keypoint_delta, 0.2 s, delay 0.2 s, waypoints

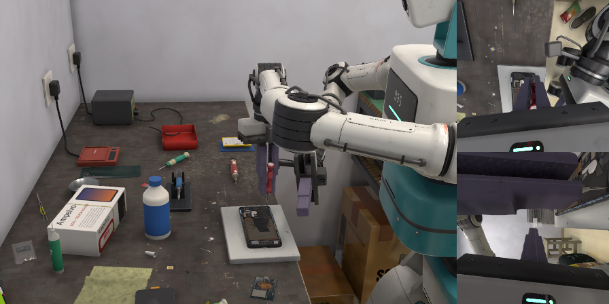R 163 560 969, -19 6 -98, 16 99 3, 0. L 96 574 1093, 2 100 -7, 95 1 30, 11. Base. Camera 646, 0 41 91, 100 -1 0

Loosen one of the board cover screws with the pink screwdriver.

R499500500500496500502505501 L496504498492500505519500500 B500500500
